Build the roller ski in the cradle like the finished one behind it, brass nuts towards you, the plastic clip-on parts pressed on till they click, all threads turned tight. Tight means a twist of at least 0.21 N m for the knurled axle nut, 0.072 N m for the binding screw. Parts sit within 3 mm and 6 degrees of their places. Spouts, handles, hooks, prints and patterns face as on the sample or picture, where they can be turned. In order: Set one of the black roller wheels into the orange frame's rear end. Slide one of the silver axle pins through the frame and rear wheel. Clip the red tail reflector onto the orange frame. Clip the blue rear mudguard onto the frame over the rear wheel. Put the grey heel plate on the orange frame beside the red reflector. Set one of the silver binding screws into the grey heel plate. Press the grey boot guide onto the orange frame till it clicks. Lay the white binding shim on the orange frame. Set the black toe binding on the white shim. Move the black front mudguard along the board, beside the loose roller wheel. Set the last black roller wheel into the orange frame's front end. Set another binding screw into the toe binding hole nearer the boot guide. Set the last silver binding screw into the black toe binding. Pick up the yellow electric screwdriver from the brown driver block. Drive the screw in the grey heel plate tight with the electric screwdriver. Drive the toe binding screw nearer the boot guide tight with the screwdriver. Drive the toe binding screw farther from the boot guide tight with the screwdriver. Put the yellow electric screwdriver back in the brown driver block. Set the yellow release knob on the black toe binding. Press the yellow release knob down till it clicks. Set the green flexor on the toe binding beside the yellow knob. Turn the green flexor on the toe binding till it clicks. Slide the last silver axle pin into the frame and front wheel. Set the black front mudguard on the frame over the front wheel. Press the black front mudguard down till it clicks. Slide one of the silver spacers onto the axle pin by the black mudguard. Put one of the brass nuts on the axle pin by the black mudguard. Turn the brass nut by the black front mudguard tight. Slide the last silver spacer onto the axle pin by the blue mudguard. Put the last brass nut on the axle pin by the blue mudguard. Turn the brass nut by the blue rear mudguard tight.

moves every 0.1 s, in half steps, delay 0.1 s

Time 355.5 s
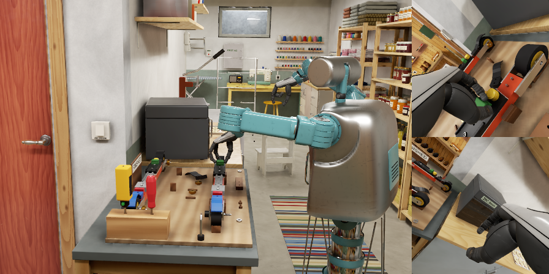C512 R592568784483598506407482531021t515522625i515572626m506544574e685561788 L519622702495600496596503472018t517470624i522446621m499428625e525563627

Lt498499500i502489504m507500500
L500502500500502500500t498494499i502492503m507502499
L499504502500504500500t499490498i501494503m506504499
L497504501500508500500i501496502m502506498
L499504502500514500500t501492498
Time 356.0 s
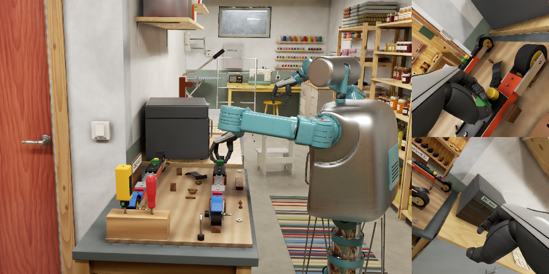C512 R592568784483598506407482531021t515522625i515572626m506544574e685561788 L520621702495600497596504471018t516468623i522445621m505426625e524563627

L499504502500520500500t502494499i501495503m500506499
L501506503500522500500t502496499i501494503m500505499e498496480
L501506503500522500500t502497500i501493503m500504500
L503506503499518497500t501498499m501503499
L503506505499512497500t500499500i501492502m501502499
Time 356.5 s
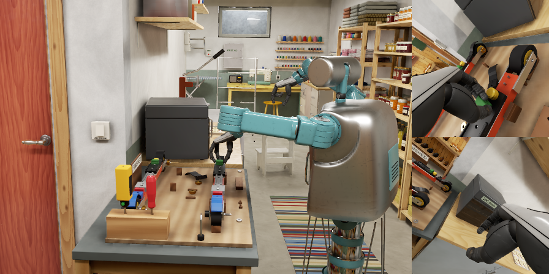C512 R592568784483598506407482531021t515522625i515572626m506544574e685561788 L519621702494600498590504456018t517468624i522444622m505426625e524563622

Lm501502499
L503506503500504500500t499500500
L503506503i502492503m500502500
hold
hold
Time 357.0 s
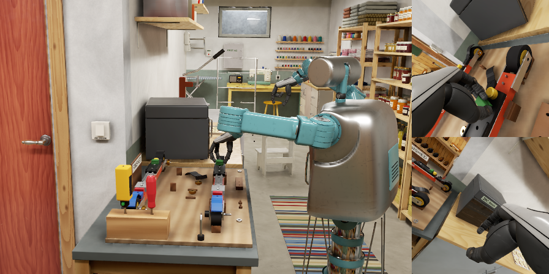C512 R592568784483598506407482531021t515522625i515572626m506544574e685561788 L519621702494600498587504451020t516470624i522443622m506426625e524563620

L503508505498498499500
L503508505498494499500
L503508505501490498500t500499500
L501508504501486498500
L500508506498484499500i501492503m500501500
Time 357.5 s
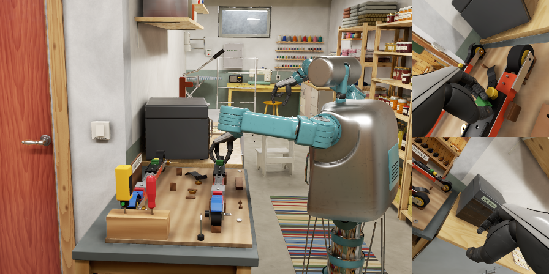C512 R592568784483598506407482531021t515522625i515572626m506544574e685561788 L519621702494600498589504455020t516470624i522444622m506426626e524563622

L500508506498484499500t500499500
L501508504501488498500
L501508504501492498500i501493503
Lt500499500i500498501
L499508504498498499500t500501500i500499500m500499500
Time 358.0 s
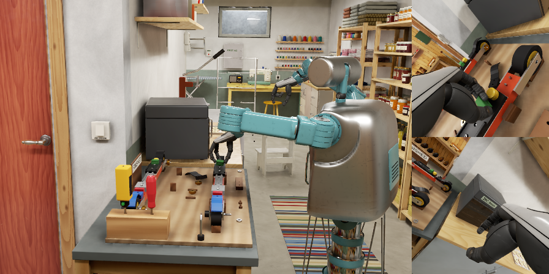C512 R592568784483598506407482531021t515522625i515572626m506544574e685561788 L520621702495600497594504466020t516470624i522445622m506426626e524563625

Li500498500m500498500
Lt500502500i501496501m500497500
Lt500503500i501494502m500497500
Lt500508500i501487503m500495500
Lt500511500i502476504m500493500
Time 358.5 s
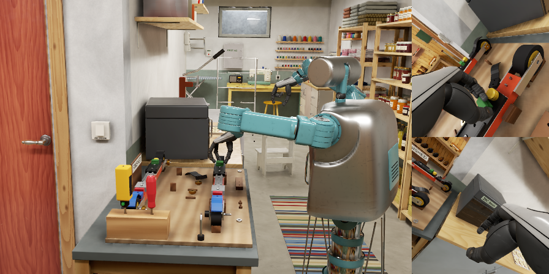C512 R592568784483598506407482531021t515522625i515572626m506544574e685561788 L519622702495600497594504467023t516472625i522446621m506424626e524563626

Li502471504m500496500
Li503467504m500499500
Lt499503500i503465503m500503500
Li504464502m501504499
Li502485501
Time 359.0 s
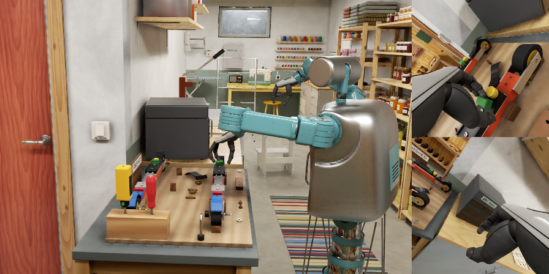C512 R593568783483598506407482531021t515522625i515572626m506544574e685561788 L520621702495600497594504466046t516483625i523425625m506419626e524563625

Li500509501
Li499516501m500501500
Li499513500
hold
hold
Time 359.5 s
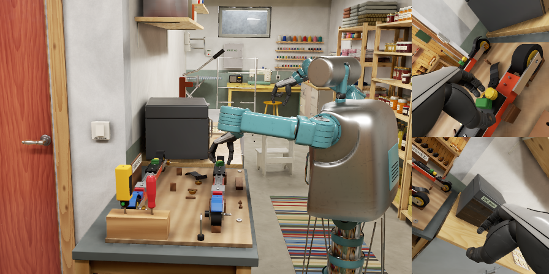C512 R592568784483598506407482531021t515522625i515572626m506544574e685561788 L519622702495600496594503466048t515484625i524420625m507422625e524564626

hold
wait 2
L500496500
L500490500500498500500
L500486500500494500500
L500484500503488499500
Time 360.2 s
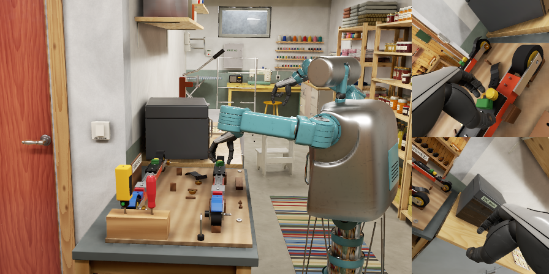C512 R592568784483598506407482531021t515522625i515572626m506544574e685561788 L519621702495600496594503467047t515484625i524422625m507423625e524563626

L498488499503478499500
L497492497503468499500e505492523
L497496497501464498500
L496496499500464500500
L498498499502464501500
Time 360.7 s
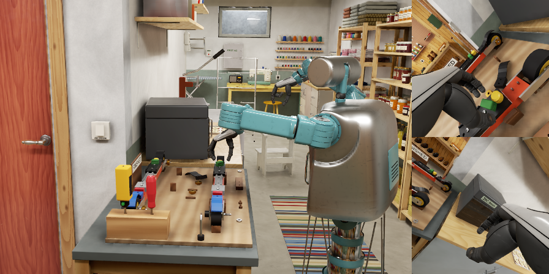C512 R592568784483598506407482531021t515522625i515572626m506544574e685561788 L519618702497600497599503488047t515484625i524422625m507423625e525561630

L498498499503464499500
L497498497503464499500e508490526
L497498497503464499500e511476525
L496496499503464499500e513472525
L496496499501464498500e513474523
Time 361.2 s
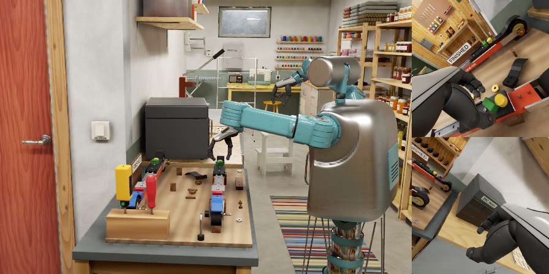C512 R592568784483598506407482531021t515522625i515572626m506544574e685561788 L518618702499600499598502521047t515484625i524422625m507423625e527560637

L497496497501466498500e515474526
L499498497503468499500e513478519
L498498499502476501500e511484518
L498498499500484500500
hold
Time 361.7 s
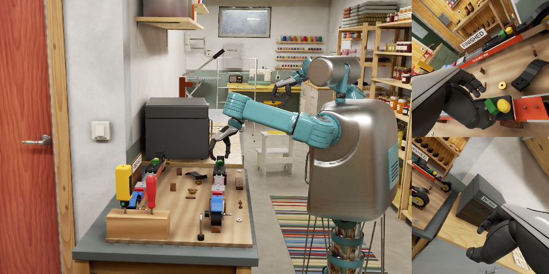C512 R592568784483598506407482531021t515522625i515572626m506544574e685560788 L518617701500600500587500549047t515484625i524422625m507423625e531554643

L498500499500498500500e502494501
hold
hold
hold
Li499499501m500501500
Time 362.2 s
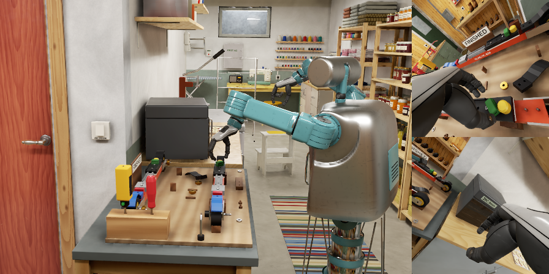C512 R592568784483598506407482531021t515522625i515572626m506544574e685561788 L517617701500600500586500552047t515484625i524422625m507423625e531553644

Lt500506501i498492502m499509497
Lt500516501i495482501m498525480
Lt500524499i494476498m499532460
Lt501522498i494480497m501522459
Li496489497m501510472
Lm501502486
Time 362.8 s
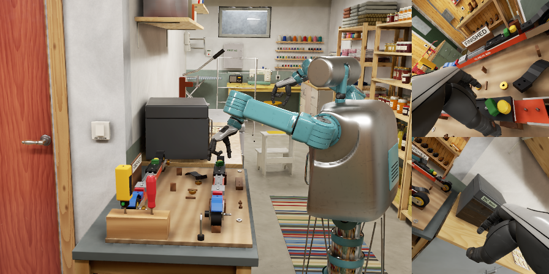C512 R592568784483598506407482531021t515522625i515572626m506544574e685561788 L517617701500600500586500552064t515506625i518398625m505454590e531553644

Lt500502499m500502493
Lm500500496
Lm500500498
hold
hold
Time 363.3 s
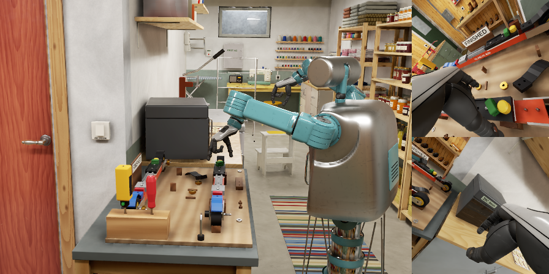C512 R592568784483598506407482531021t515522625i515572626m506544574e685561788 L517617701500600500586500552070t515512623i516397625m506456575e531553644

Lt500492502i500503501
Lt500487502i500508501
Lt500483501i500512500
Lt500487500i500510500
Lt499490499i499509499
Lt499489500i499511500
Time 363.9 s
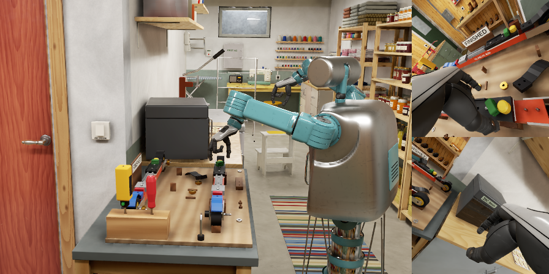C512 R592568784483598506407482531021t515522625i515572626m506544574e685561788 L517617701500600500586500552047t515495624i516410626m506456575e531553644

Lt500493500i500512500
Lt500494500i500505500
Lt500497500i500505500
Lt500497500
Lt500497500
Li500503500
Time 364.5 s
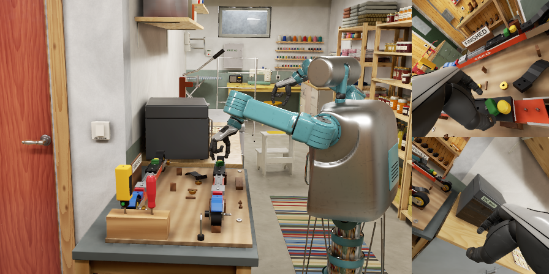C512 R592568784483598506407482531021t515522625i515572626m506544574e685561788 L517617701500600500586500552031t515485624i515422625m506456575e531553644

Lt500499500i500501500
Lt500498500i500504500
Lt500499500i500499500
Li500499500
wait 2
L501502503
L501506503500498500500
L499512504
L499518504500498500500
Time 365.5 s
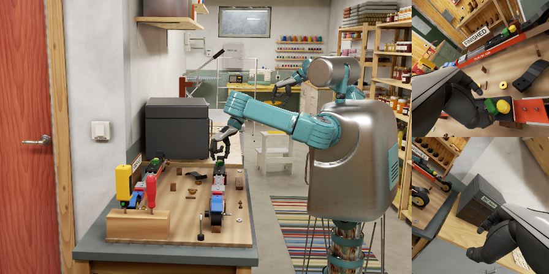C512 R592568784483598506407482531021t515522625i515572626m506544574e685561788 L518618701500600500585500552027t515482624i515423626m506457574e531554644

L499520502
L500520500
L500516500
L500510500
L500504500
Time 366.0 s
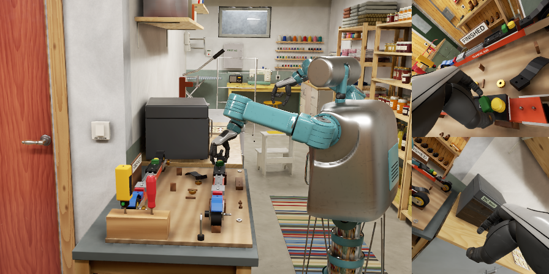C512 R592568784483598506407482531021t515522625i515572626m506544574e685561788 L517622702500600500585500553027t515482624i515423626m506457574e531556645

hold
Lt500498500i500503500
Lt500495500i500505500
Li500505500
Lt500496500i500506500
Lt500496500i500506500
